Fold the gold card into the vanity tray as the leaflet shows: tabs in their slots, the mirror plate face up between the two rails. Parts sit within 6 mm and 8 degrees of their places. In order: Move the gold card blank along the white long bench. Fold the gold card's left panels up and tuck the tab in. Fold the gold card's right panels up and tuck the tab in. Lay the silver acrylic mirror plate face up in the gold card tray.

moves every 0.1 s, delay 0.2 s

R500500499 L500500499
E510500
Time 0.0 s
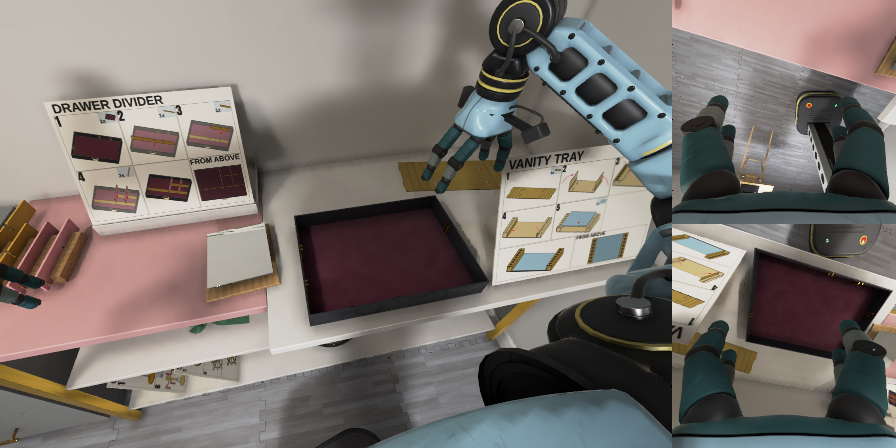C549 R555578352500600500411500455111t519434631i519566631m481566631r481434631e605555303 L370598293500600500589500546112t519566631i519434631m481434631r481566631e378553218 E474549

E536500
R501499498 E569500
E599500
E612500
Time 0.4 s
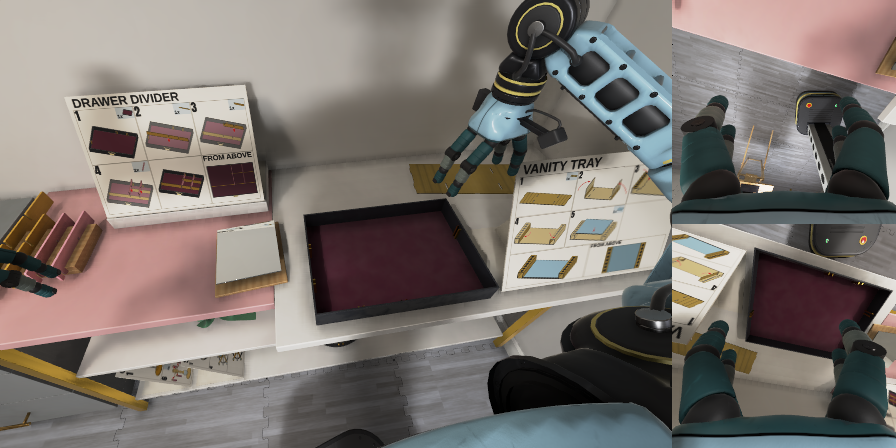C549 R569578344500600500406500465111t519434631i519566631m481566631r481434631e613556290 L378598308500600500594500535112t519566631i519434631m481434631r481566631e377553232 E480549

E606500
E580500
L500499499
hold
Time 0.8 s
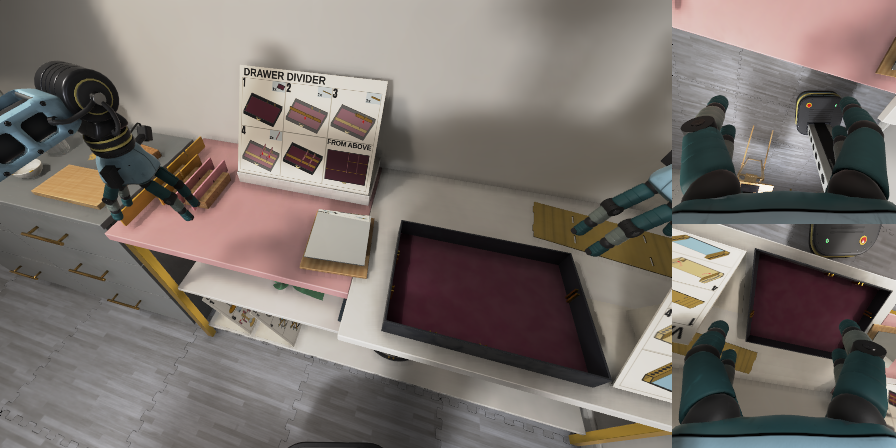C549 R612578304500600500400500509111t519434631i519566631m481566631r481434631e628555236 L424598353500600500600500491112t519566631i519434631m481434631r481566631e390553285 E506549

hold
hold
hold
hold
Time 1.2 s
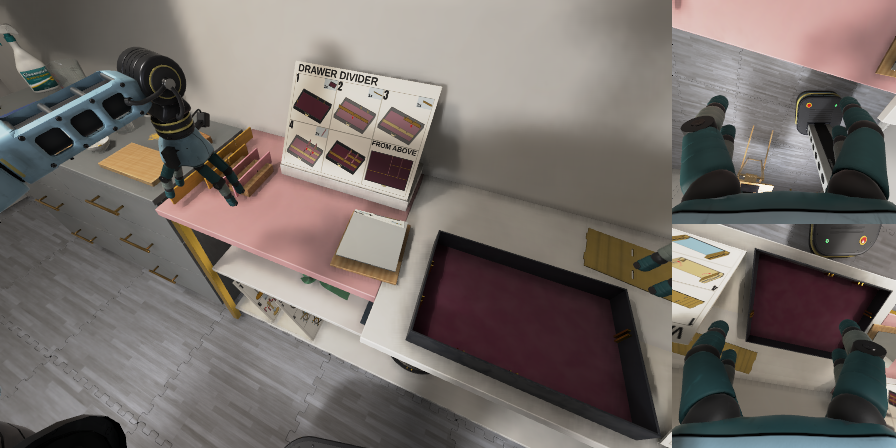C549 R617578296500600500401500516111t519434631i519566631m481566631r481434631e628555227 L433598358500600500599500484112t519566631i519434631m481434631r481566631e394553293 E510549

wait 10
R492507496 L499500498500495500500t500489500i500511500m500511500r500489500
R484516493 L499500497500490500500t500488500i500512500m500512500r500488500
R474526489 L499499495500484500500t500489500i500511500m500511500r500489500
R468532486 L499499494500480500500t500489500i500511500m500511500r500489500
R464536484 L498499494500478500500t500489499i500511500m500511500r500489500
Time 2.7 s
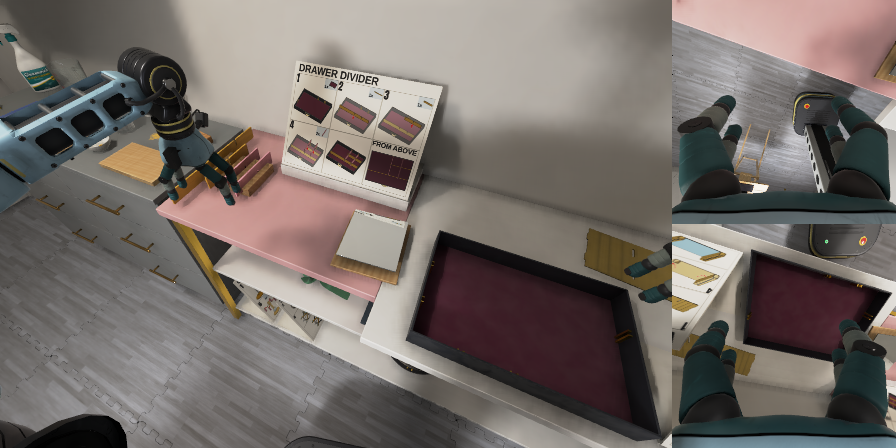C549 R611584294501600500401501516111t519434631i519566631m481566631r481434631e628553223 L433598358500600500600500497092t519554631i519446631m481446631r481554631e394553292 E510549

R463538484 L498500495500477500500t500498500i500504500m500504500r500496500
R462538484 L499500495500477500500t500489500i500518500m500518500r500482500
R462538485 L499500495500477500500t500497499i500504499m500504499r500496499
R462539484 L499500495500477500500t500498500i500501500m500501500r500499500
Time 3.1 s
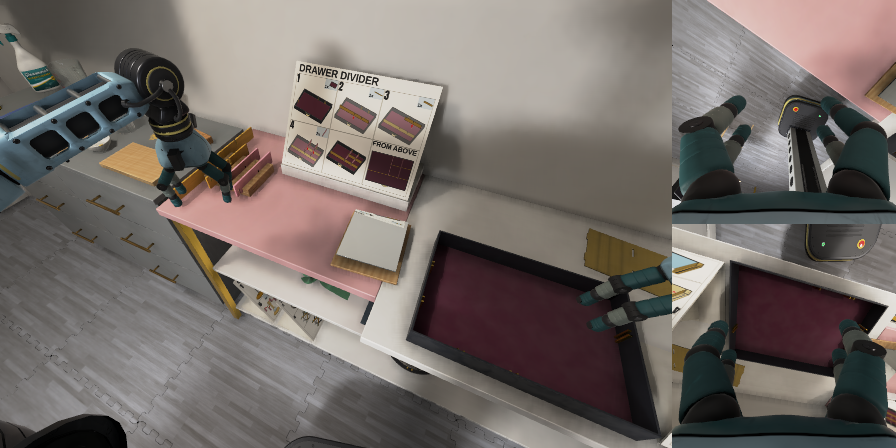C549 R599597289501600500401501516111t519434631i519566631m481566631r481434631e628547218 L432598356500600500597500524069t519543631i519458632m481458632r481542632e393553291 E510549

R464537485 L499499495500477500500t500502499i500497498m500497498r500503498
R470530487 L499499495500481500500t500501499
R478522490 L500499496500486500500
R487512494
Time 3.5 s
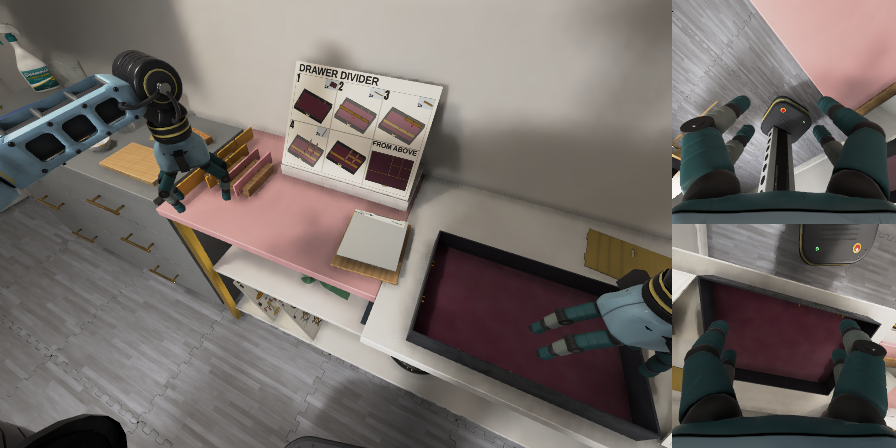C549 R587609284501600500401501516111t519434631i519566631m481566631r481434631e628549219 L432598355500600500588500547069t519543630i519457630m481457630r481543630e392553290 E510549

hold
L500499499500499500500
R500500499
hold
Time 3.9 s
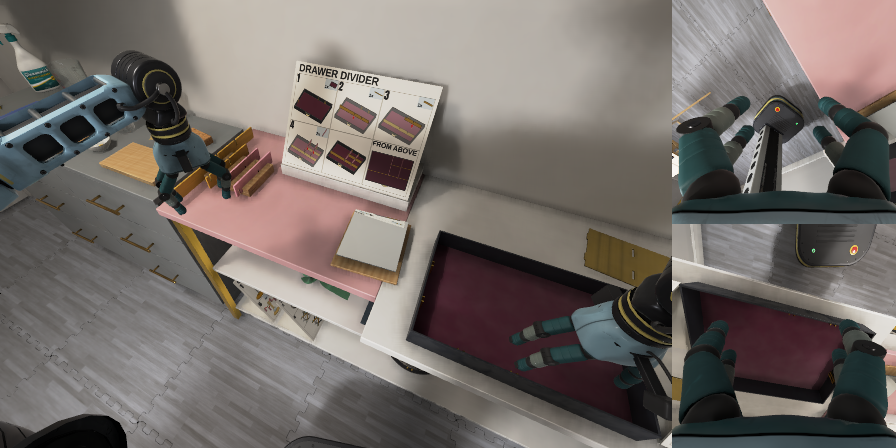C549 R585612283500600500401500516111t519434631i519566631m481566631r481434631e628551220 L432598355500600500586500551070t519543630i519457630m481457630r481543630e392553290 E510549

hold
hold
hold
R500499498 L500499498
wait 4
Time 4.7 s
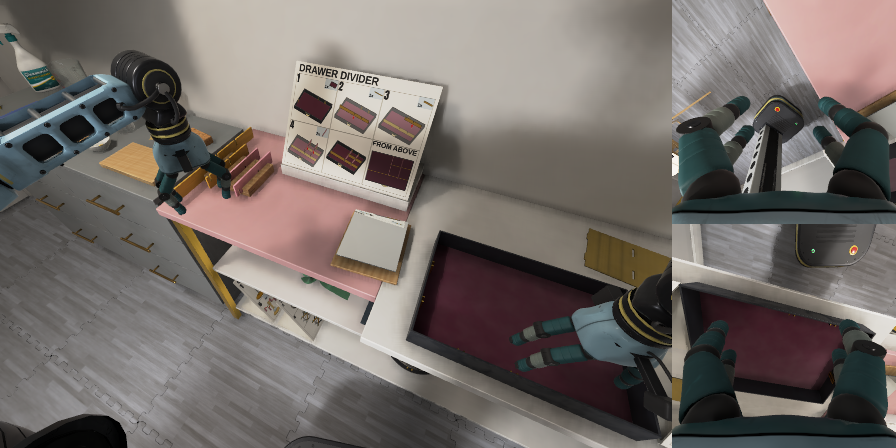C549 R585611283500600500401500516111t519434631i519566631m481566631r481434631e628550220 L432598354500600500586500551070t519543630i519457630m481457630r481543630e392553290 E510549

B501499498
B503497492
B505493483
B508488474
B512484466
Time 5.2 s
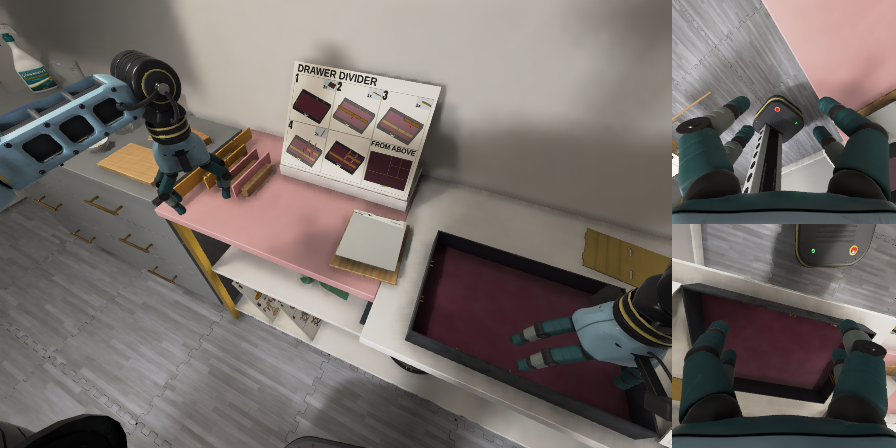C549 R585611283500600500401500516111t519434631i519566631m481566631r481434631e629550219 L432598355500600500586500551070t519543630i519457630m481457630r481543630e394553292 E510549

B515481457
B516478449
B518474442
B520471436
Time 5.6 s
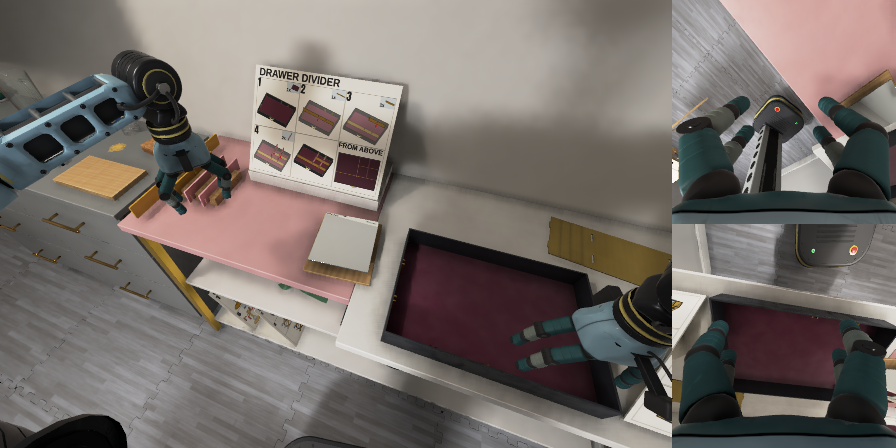C549 R585611283500600500401500516111t519434631i519566631m481566631r481434631e630551218 L432598355500600500586500551070t519543630i519457630m481457630r481543630e395553293 E510549

B522469430
B523467426
B525464422
B525463419
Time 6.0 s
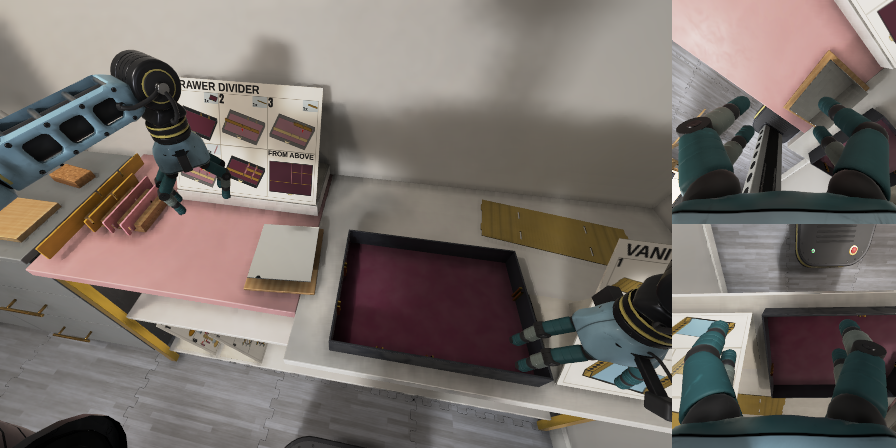C549 R585611283500600500401500516111t519434631i519566631m481566631r481434631e630550217 L432598354500600500586500551070t519543630i519457630m481457630r481543630e396553294 E510549

B526462416
B526462416
B526462416
B525462417
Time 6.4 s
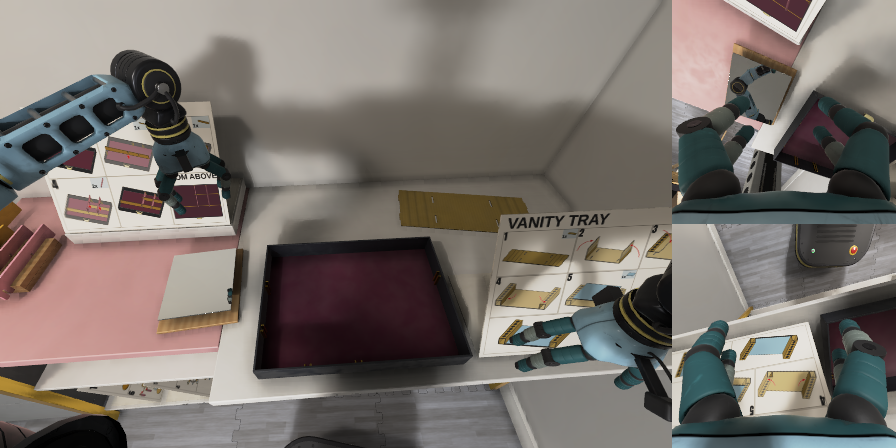C549 R585611283500600500401500516111t519434631i519566631m481566631r481434631e630550216 L432598354500600499586500551070t519543630i519457630m481457630r481543630e397553294 E510549

B525463419
L500499498 B524465423
B523467427
B521469431
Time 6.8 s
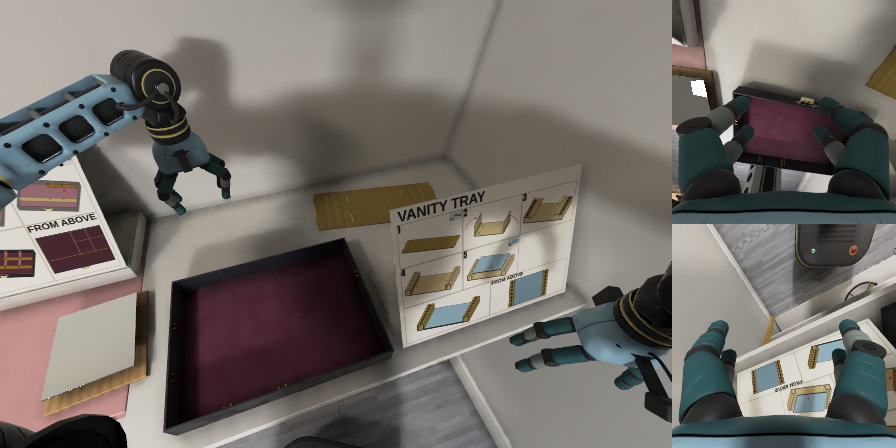C549 R585611283500600500401500516111t519434631i519566631m481566631r481434631e630550217 L432598354500600499586500551070t519543630i519457630m481457630r481543630e396553294 E510549

B520472437
B518475444
B516478451
B513482459
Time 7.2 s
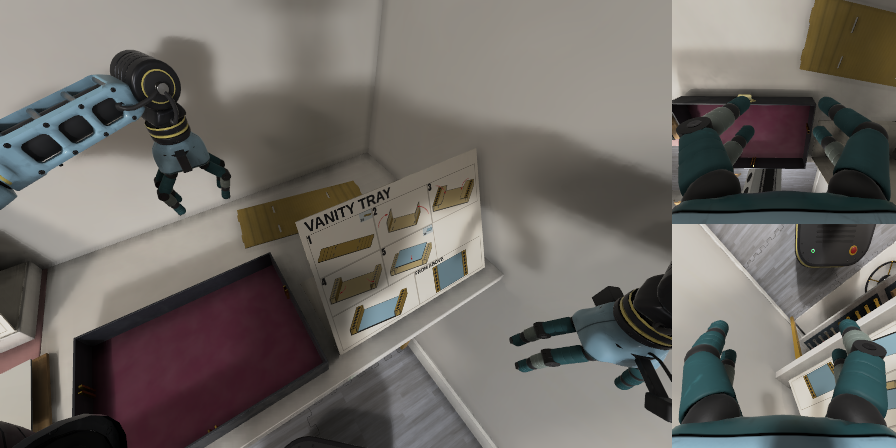C549 R585611283500600500401500516111t519434631i519566631m481566631r481434631e629550218 L432598354500600499586501551070t519543630i519457630m481457630r481543630e394553292 E510549

B511486467
B508489476
B505493485
B502497493
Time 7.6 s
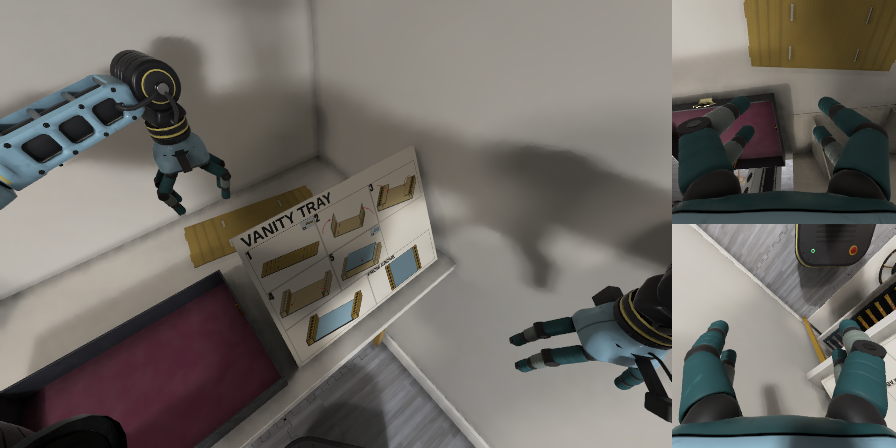C549 R585612283500600500401500516111t519434631i519566631m481566631r481434631e627550219 L432598354500600500586501551070t519543630i519457630m481457630r481543630e391553290 E510549

hold
hold
hold
hold
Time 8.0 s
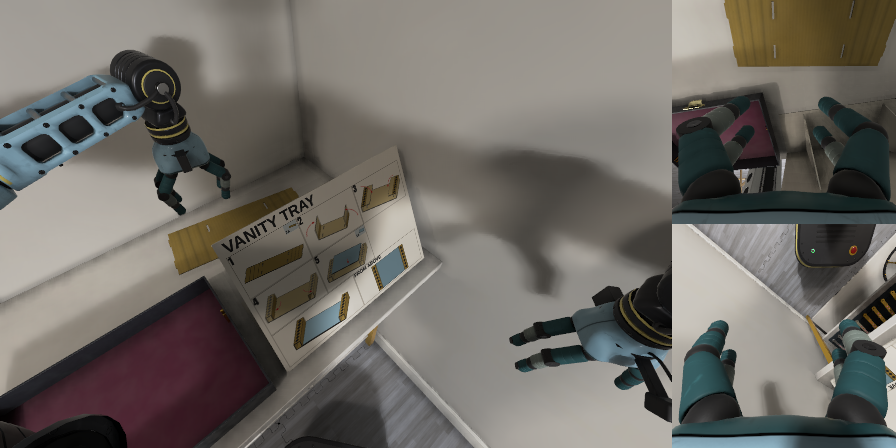C549 R585611283500600500401500516111t519434631i519566631m481566631r481434631e628550220 L432598354500600500586500551070t519543630i519457630m481457630r481543630e392553290 E510549

hold
hold
hold
hold
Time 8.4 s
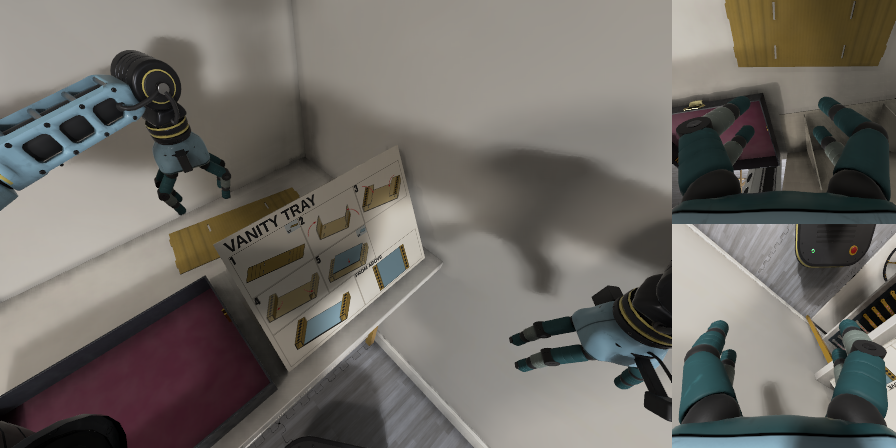C549 R585611283500600500401500516111t519434631i519566631m481566631r481434631e628550220 L432598354500600500586500551070t519543630i519457630m481457630r481543630e392553290 E510549

L499503499501495500500t500492490i500513484m500513484r500487484
L498508499502490500500t500485483i500515483m500515483r500485483
L497513500503484500500t500487484i500513484m500513484r500487484
L496516500503480499500t500491488i500507489m500507489r500493489
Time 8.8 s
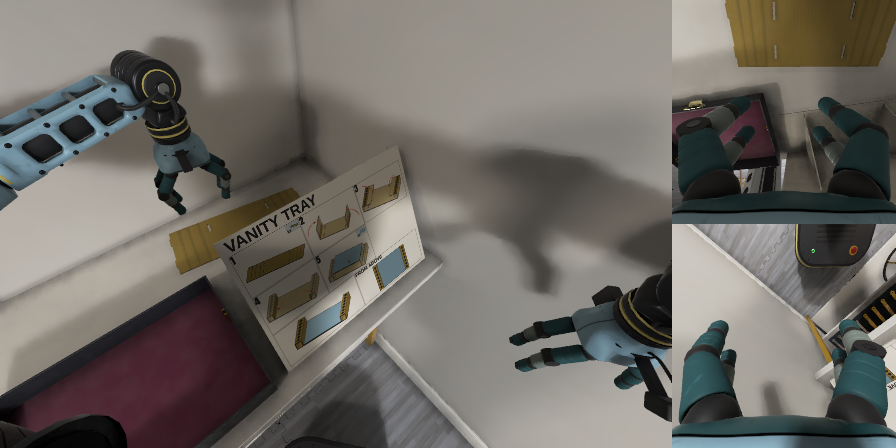C549 R585611283500600500401500516111t519434631i519566631m481566631r481434631e628550220 L432599355500600500583500555051t519535622i519467620m481467620r481533620e392553290 E510549

L496518500503477499500t500492494i500507494m500507494r500493494
L496519500504476499500t500496499i500505498m500505498r500495498
L496519500504476500500t500498498i500502498m500502498r500498498
L496519500504476500500t500498499i500502499m500502499r500498499
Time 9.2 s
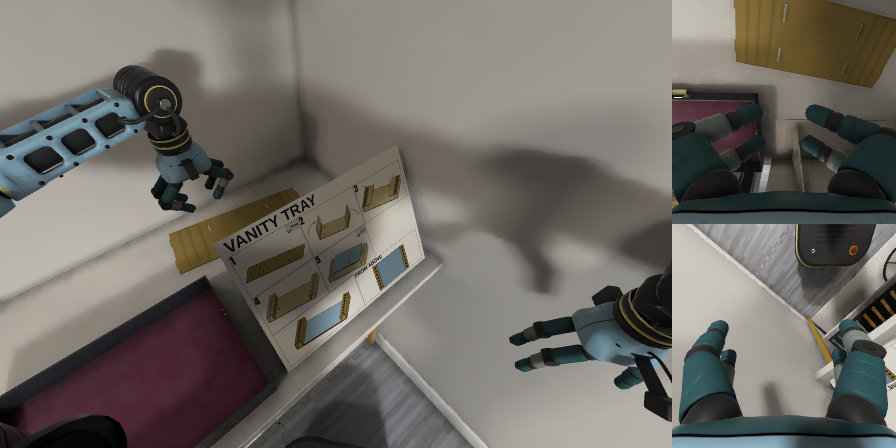C549 R585611283500600500401500516111t519434631i519566631m481566631r481434631e628550220 L431604355500600503569497572033t519524610i519475610m481475610r481525610e390555288 E510549

L496519499504476500500
L496519499504476499500
L497519500504476499500
L496519500504476499500
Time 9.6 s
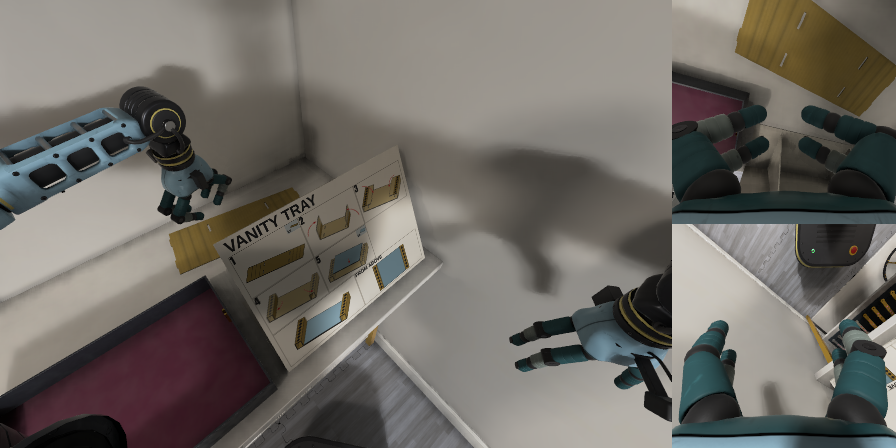C549 R585611283500600500401500516111t519434631i519566631m481566631r481434631e628550220 L429611355498600508546494589028t519522609i519477609m481477609r481523609e389557286 E510549

L496518500504476500500
L496518500504476500500
L497518500504476499500
L497519500504476499500
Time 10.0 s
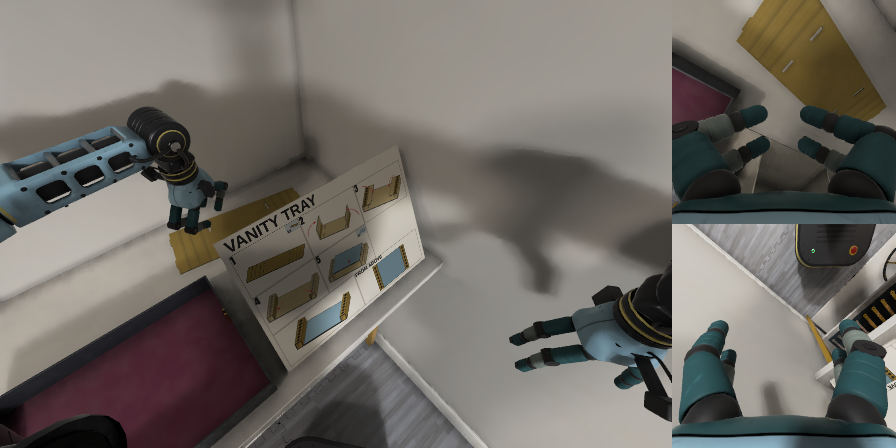C549 R585611283500600500401500516111t519434631i519566631m481566631r481434631e628550220 L428617356496599512519489598028t519522609i519478609m481478609r481522609e388559285 E510549

L496519500504476499500
L496520500504476500500
L496520500504476500500
L497521500504476500500
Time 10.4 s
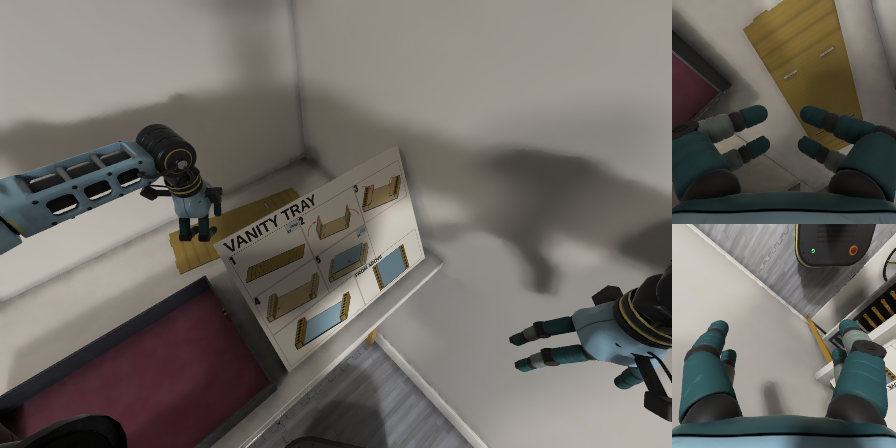C549 R585611283500600500401500516111t519434631i519566631m481566631r481434631e628550220 L427625356493599515487484598028t519522609i519478609m481478609r481522609e388561285 E510549

L497521500504476499500
L497521500504476499500
L496522500504476500500e505505505
L496524500504476500500
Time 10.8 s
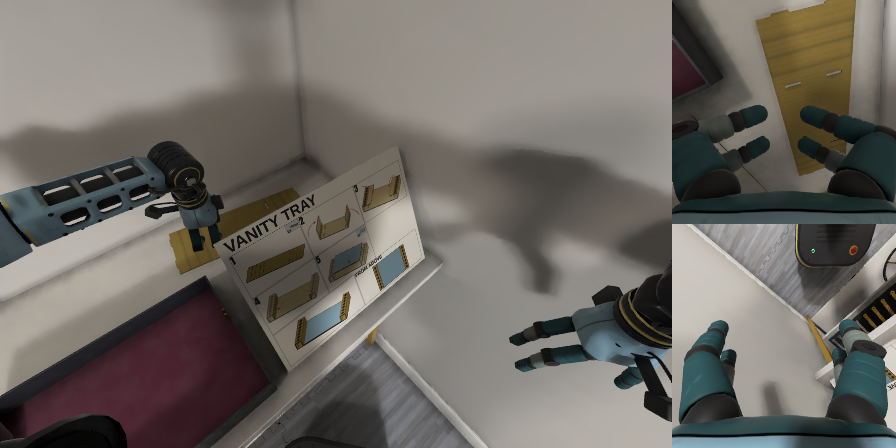C549 R585611283500600500401500516111t519434631i519566631m481566631r481434631e628550220 L426631357489598516463481591028t519522609i519478609m481478609r481522609e389563285 E510549

L496528501504477500500
L497532500504478499500
L498532500503485500500
L499529499
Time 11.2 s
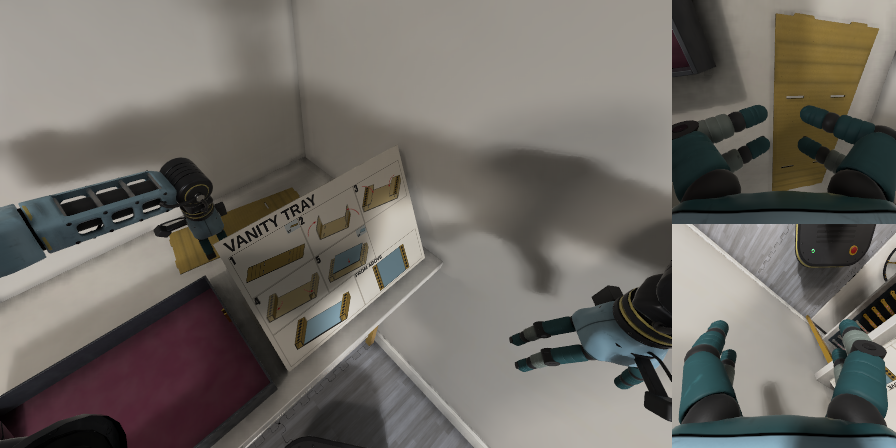C549 R585611283500600500401500516111t519434631i519566631m481566631r481434631e628550220 L424640357484597517439477576028t519522609i519478609m481478609r481522609e391566287 E510549

L500519499
hold
hold
hold
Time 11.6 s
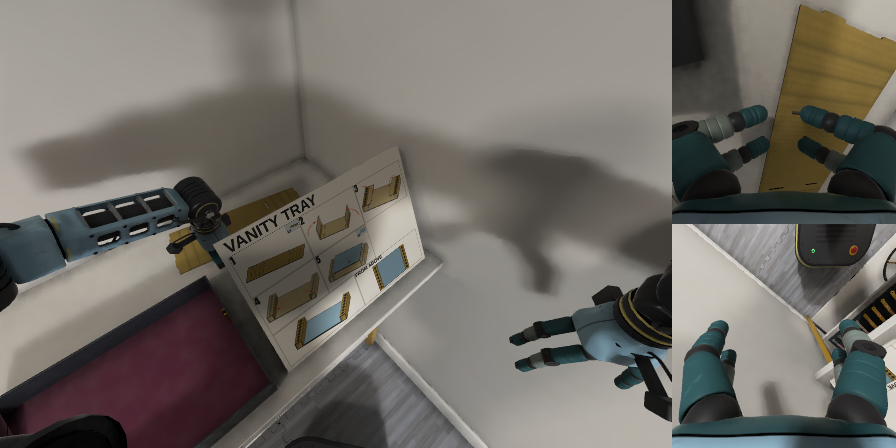C549 R585611283500600500401500516111t519434631i519566631m481566631r481434631e628550220 L424650357483597517432476569028t519522609i519478609m481478609r481522609e393569288 E510549

L499499499
hold
L499502499
L499506499
L499509498
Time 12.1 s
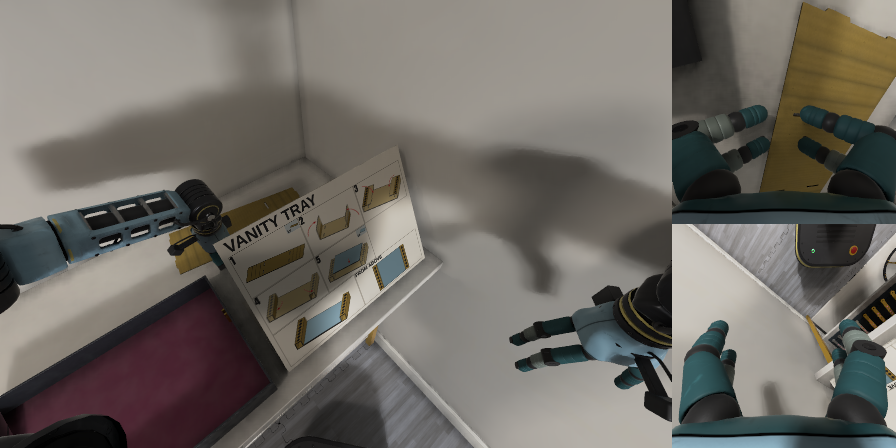C549 R585611283500600500401500516111t519434631i519566631m481566631r481434631e628550220 L424650357483597517432476569028t519522609i519478609m481478609r481522609e393569288 E510549

L499510498
L499509499
L498509502
L497507506500499500500
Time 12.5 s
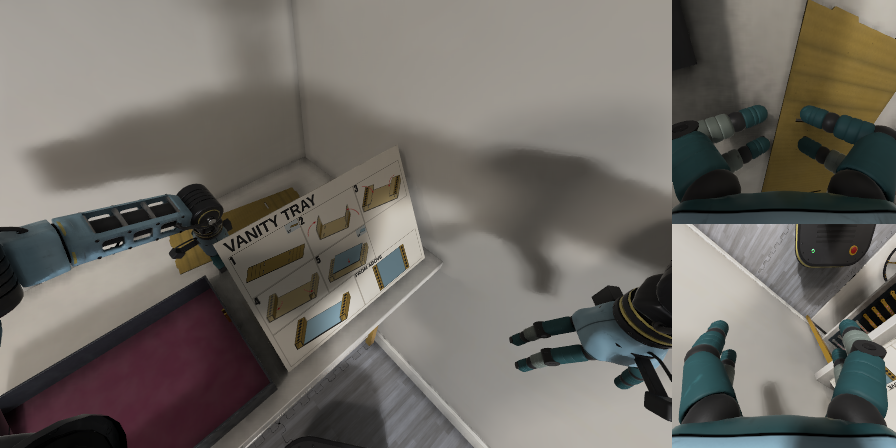C549 R585611283500600500401500516111t519434631i519566631m481566631r481434631e628550220 L423653357483597517432476569028t519522609i519478609m481478609r481522609e394570288 E510549

L497504509501497501500
L495500518503494503500
L493499530506489506500
L492499535507488507500
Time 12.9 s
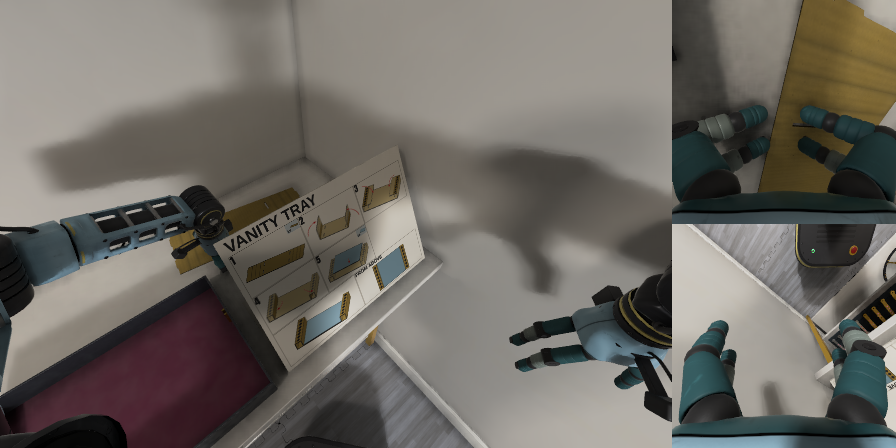C549 R585611283500600500401500516111t519434631i519566631m481566631r481434631e628550220 L422655360481597517430474567027t519522609i519478609m481478609r481522609e396572290 E510549

L493499529506489506500
L495499518504493505500
hold
hold
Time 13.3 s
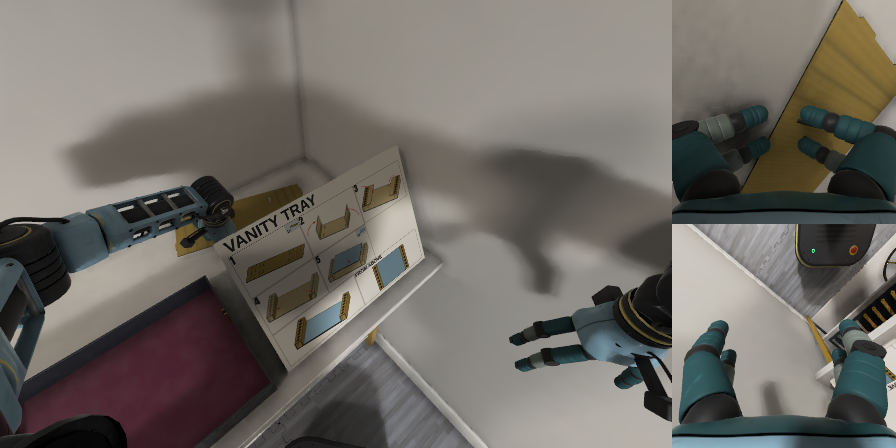C549 R585611283500600500401500516111t519434631i519566631m481566631r481434631e628550220 L419654371472594520424465555027t519522609i519478609m481478609r481522609e403574296 E510549

L499500500m500500501
hold
hold
Li500500501
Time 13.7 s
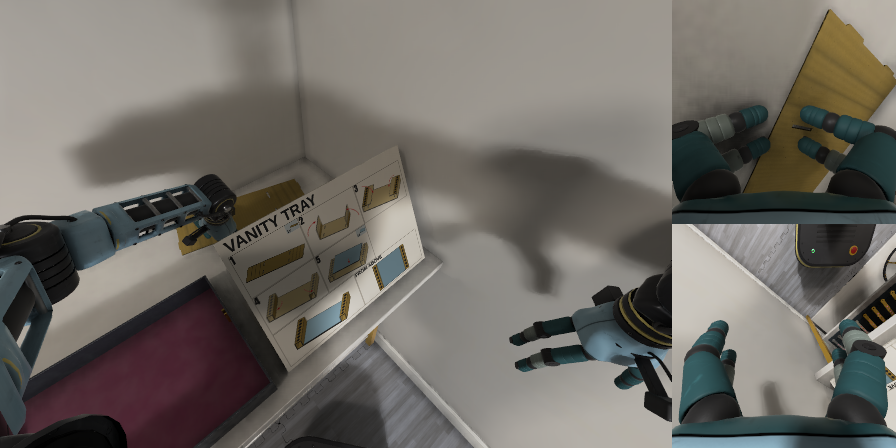C549 R585611283500600500401500516111t519434631i519566631m481566631r481434631e628550220 L419654371471593521424464555027t519522609i519478609m481479609r481522609e404574296 E510549

hold
L498500502
L497500504m500499501
L495501505
L495501505
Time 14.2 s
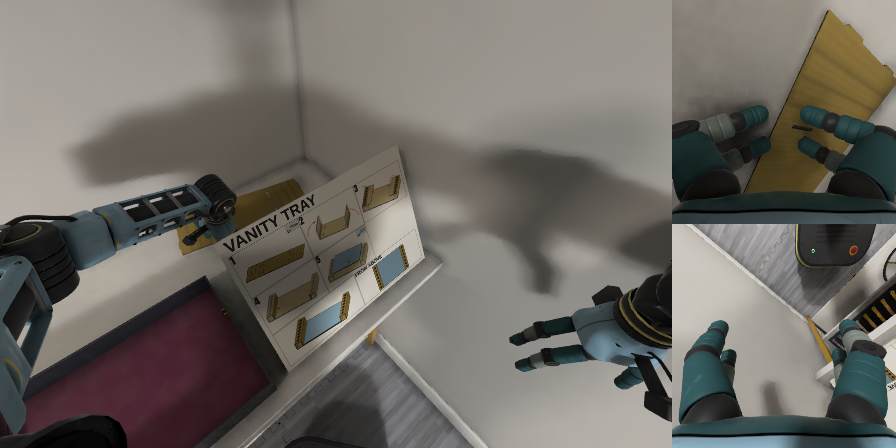C549 R585611283500600500401500516111t519434631i519566631m481566631r481434631e628550220 L419654372471593521424464555027t519522609i519479609m481479609r481522609e404574297 E510549

L494501505
L494501505
L494501505m500499501
L494501505i500499501
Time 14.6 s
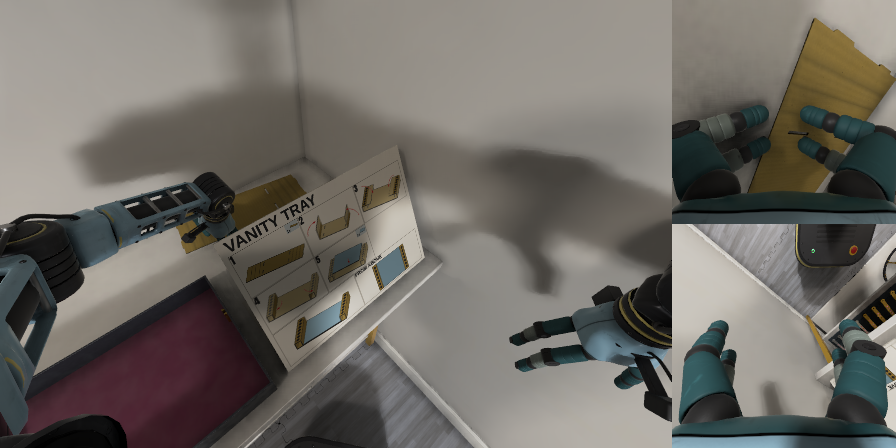C549 R585611283500600500401500516111t519434631i519566631m481566631r481434631e628550220 L418654374471593520424464555026t519522609i519479609m481479609r481522609e405574297 E510549

L494501505
L494501505
L494501506
L494501506i500498500m500499501
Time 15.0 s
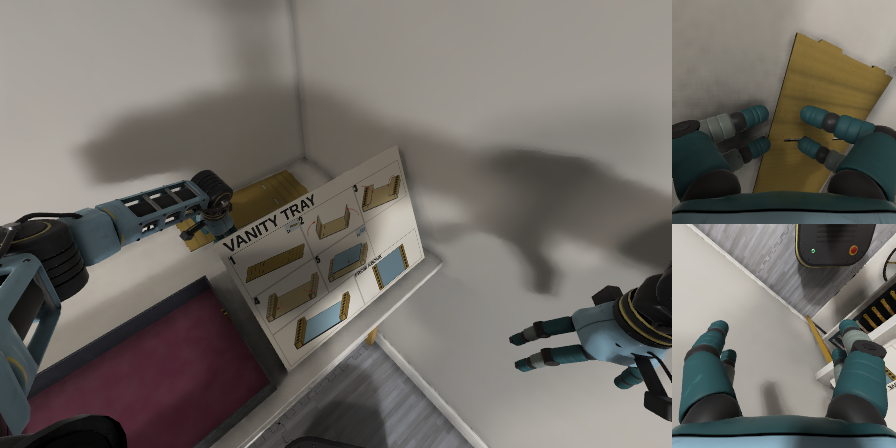C549 R585611283500600500401500516111t519434631i519566631m481566631r481434631e628550220 L416654376471593520424465555026t519522609i519479609m481479609r481522609e406574298 E510549

L493501506
L500500499500500500500
L500501498i500501500
Li500501500
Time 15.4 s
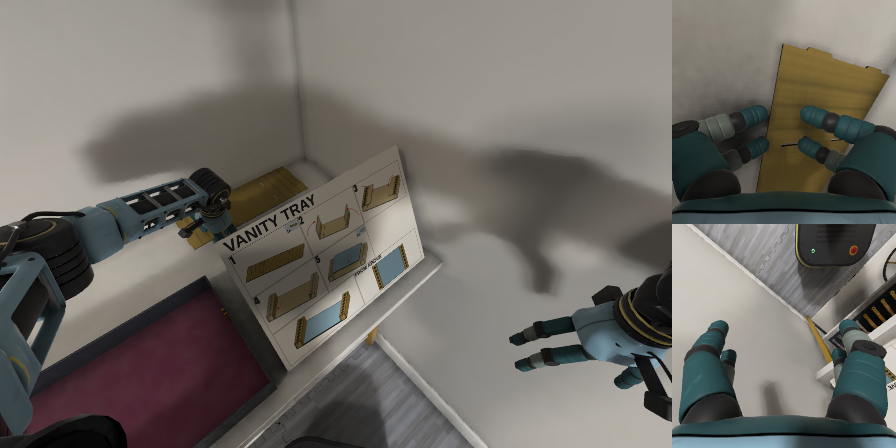C549 R585611283500600500401500516111t519434631i519566631m481566631r481434631e628551221 L415654377471594521425465555028t519522609i519477609m481476609r481522609e407574299 E510549

hold
Lm500500502
hold
L500500499501499500500
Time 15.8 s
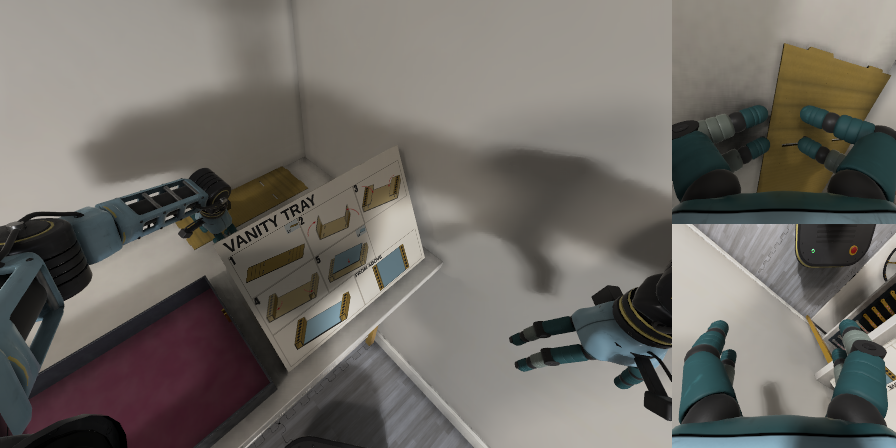C549 R585611283500600500401500516111t519434631i519566631m481566631r481434631e628550220 L415654376471594520425465556027t519522609i519478609m481478609r481522609e406574298 E510549

L503500500
L507500502
L515500510
L521500516
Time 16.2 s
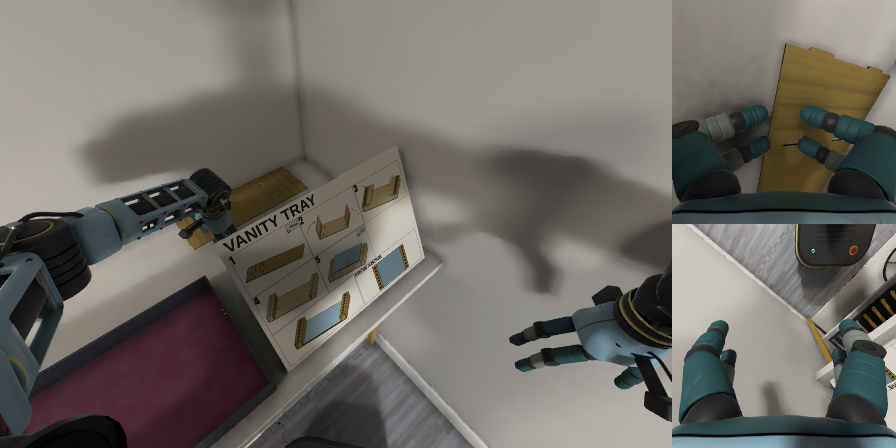C549 R585611283500600500401500516111t519434631i519566631m481566631r481434631e628550220 L416654376471594521424465555027t519522609i519479609m481479609r481522609e407574298 E510549

L517500517m500498501
L507500512
L499499506
L496498503
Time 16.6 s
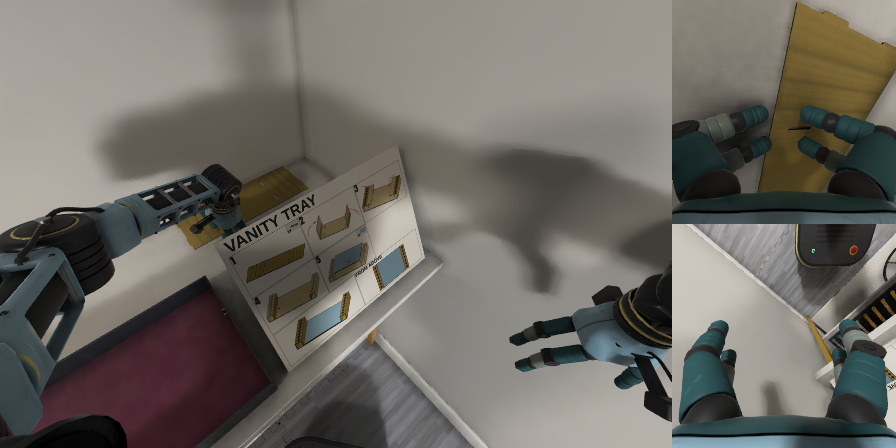C549 R585611283500600500401500516111t519434631i519566631m481566631r481434631e628550220 L421654381471594520424465555027t519522609i519479609m481479609r481522609e414575302 E510549

L497497502503500499500
L498496501506499497500m500501500
L498495500511499494500
L497495499516499491500m500504498
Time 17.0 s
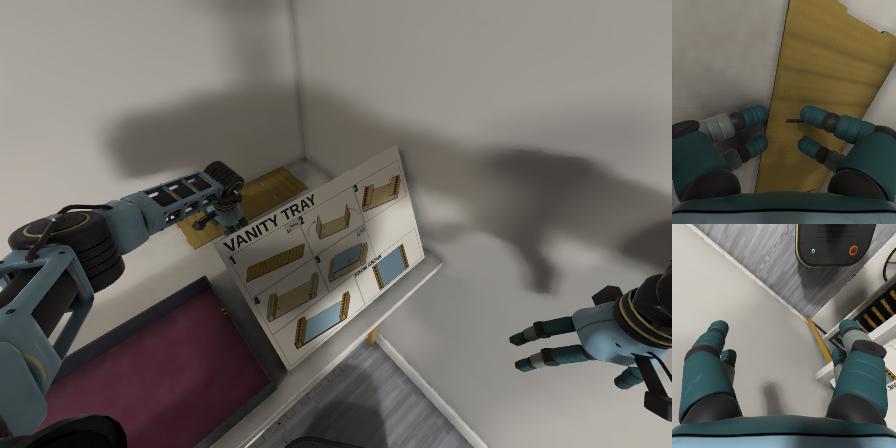C549 R585611283500600500401500516111t519434631i519566631m481566631r481434631e628550220 L421653382473593523424464554027t519522609i519478609m481475611r481522609e413575302 E510549

L497495498519499489500m500505498
L497495499520500488500m500506497
L497496500518505488500m500507497
L497497502515511490500m500507497
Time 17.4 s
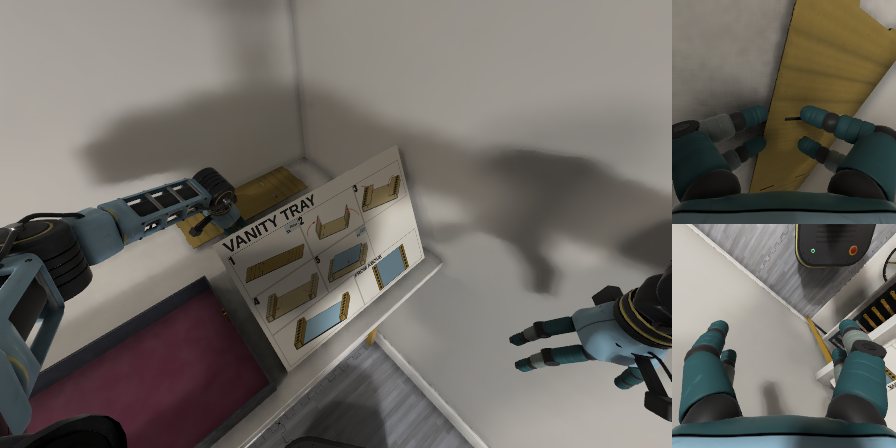C549 R585611283500600500401500516111t519434631i519566631m481566631r481434631e628550220 L421652383482589541420462546027t519522609i519478609m481474611r481522609e402574295 E510549

L496498504511517494500m500507497
L496499504506520497500m500507497
L497499505504522500500m500507497
L497499505503522501500
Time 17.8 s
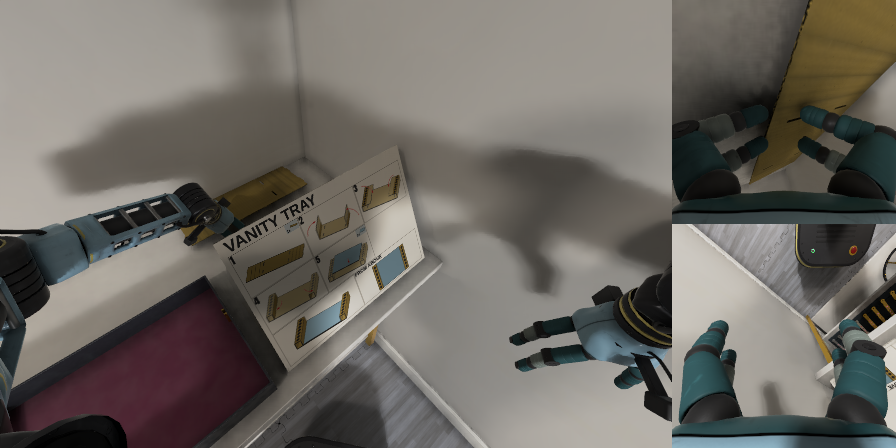C549 R585611283500600500401500516111t519434631i519566631m481566631r481434631e628550220 L421651384496584554423462552027t519522609i519478609m481476609r481522609e396574289 E510549

L497498505502522503500m500507498
L497498505501521505500
L500498503500521508500m500507498
L503499501499519510500
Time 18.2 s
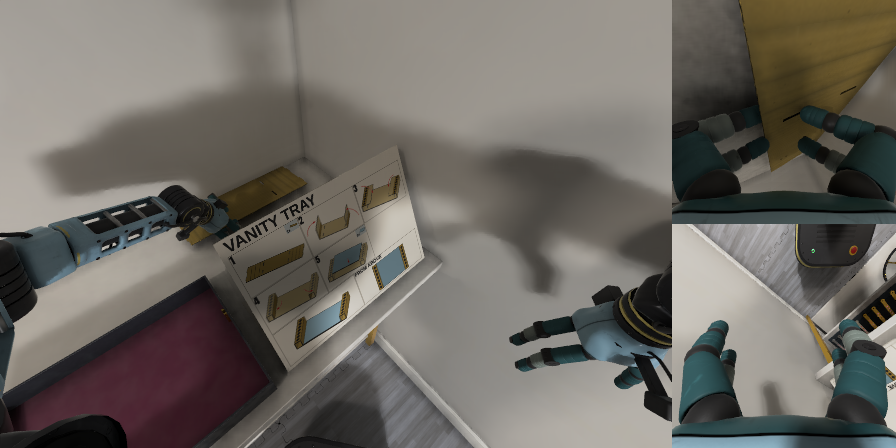C549 R585611283500600500401500516111t519434631i519566631m481566631r481434631e628550220 L422651386510583556443459571028t519522609i519478609m481478609r481522609e395573289 E510549

L504499500497516515500i500501499
L503500500495512519500m500504499
L502499500494507521500i500502499m500502500
L500499501494501522500m500500501e519494519
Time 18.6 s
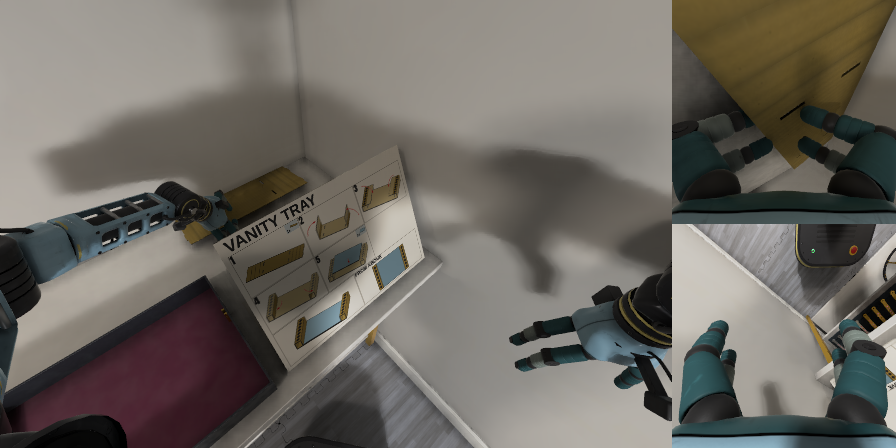C549 R585611283500600500401500516111t519434631i519566631m481566631r481434631e628550220 L424651386507586551465454582028t519522609i519477610m481483607r481522609e397572291 E510549

L498497502494493518500m500498502
L495496503496485514500i500502499m500497503
L493492504498480509500m500497502
L491488504500477505500i500499500m500496501
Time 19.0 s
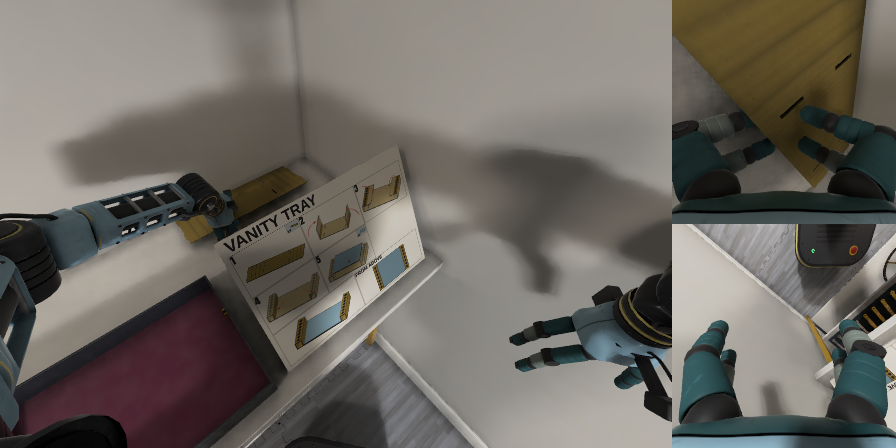C549 R585611283500600500401500516111t519434631i519566631m481566631r481434631e628550220 L423650386490588545472453584027t519522609i519479609m481483608r481522609e403571297 E510549

L489481505502477502500i500499500
L488476507504479501500
L487472509504482501500
L487470511504486502500
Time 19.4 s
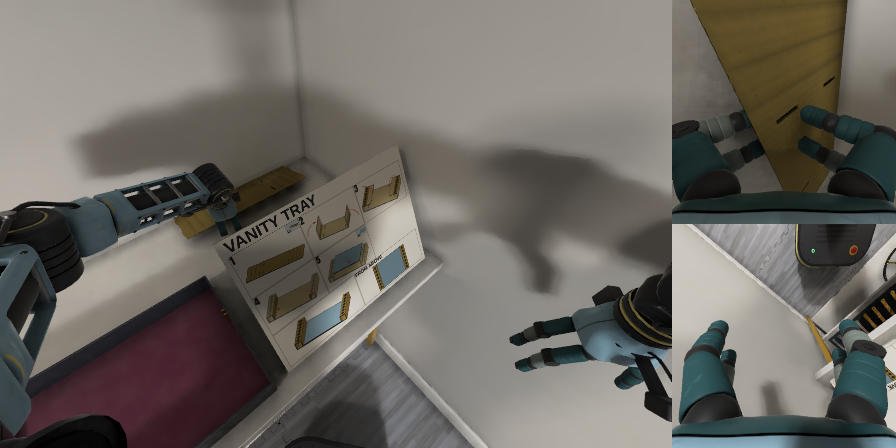C549 R585611283500600500401500516111t519434631i519566631m481566631r481434631e628550220 L420646388474587541454452574027t519522609i519478609m481479609r481522609e407570299 E510549

L490478508503491502500
L495487504
hold
hold
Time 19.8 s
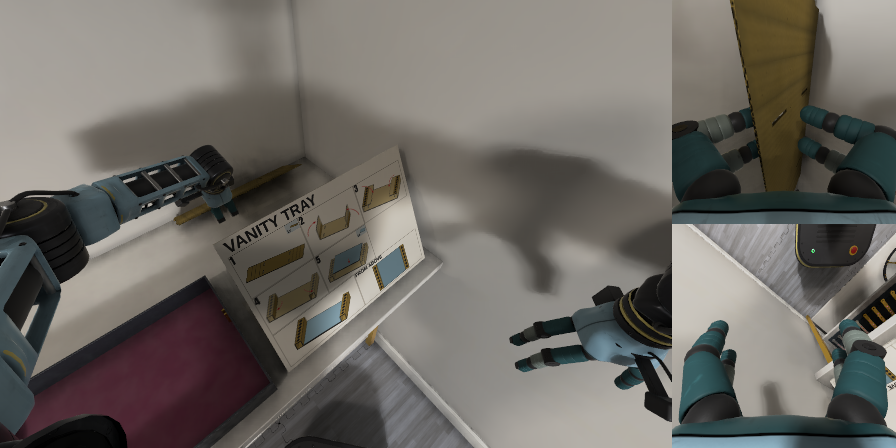C549 R585611283500600500401500516111t519434631i519566631m481566631r481434631e628550220 L416637391466585540444448564027t519522609i519478609m481478609r481522609e408568301 E510549

hold
L500497499t500495500i500505500m500505500r500495500
L500495499
L499493500t500495500i500505500m500505500r500495500
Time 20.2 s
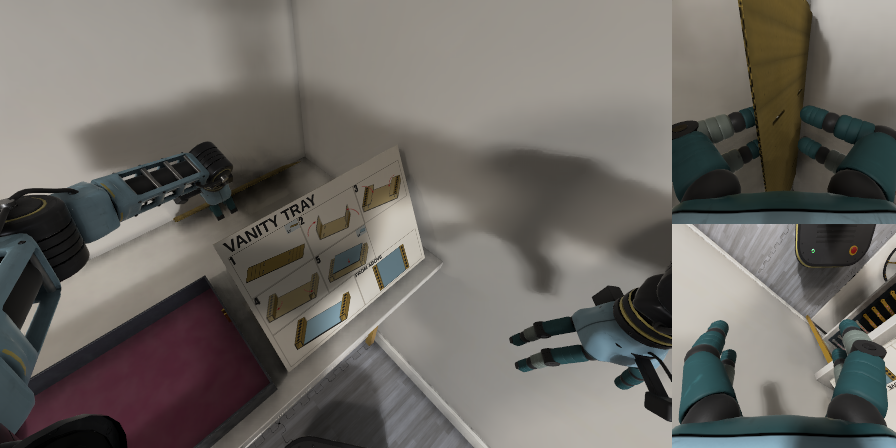C549 R585611283500600500401500516111t519434631i519566631m481566631r481434631e628550220 L415637392465585540444447564026t519521609i519479609m481479609r481521609e408568301 E510549

L497491501t500495500i500505500m500505500r500495500
L496491502t500495500i500505500m500505500r500495500
L496490503t500495500i500505500m500505500r500495500
L495491504t500495500i500505500m500505500r500495500
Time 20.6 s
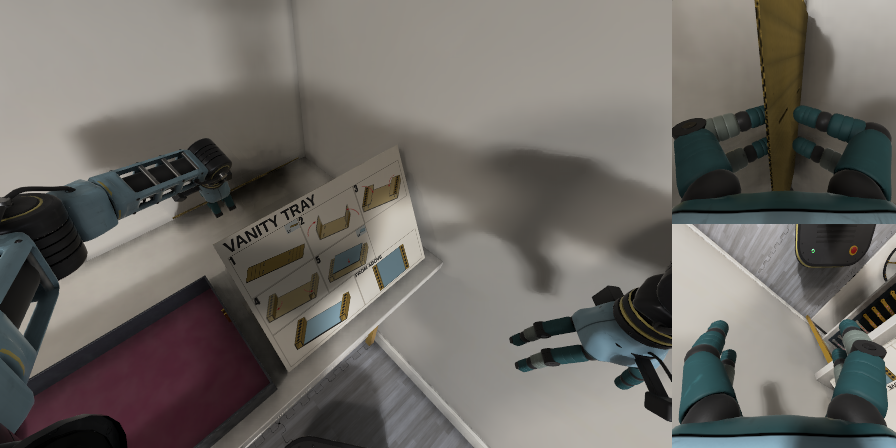C549 R585611283500600500401500516111t519434631i519566631m481566631r481434631e628550220 L415634392465585540444447564011t519513609i519486609m481486609r481514609e407567301 E510549

L494490505t500495500i500505500m500505500r500495500
L493490506t500495500i500505500m500505500r500495500
L494488506t500495500i500505500m500505500r500495500
L496481500t500500499i500503500m500501500r500495500
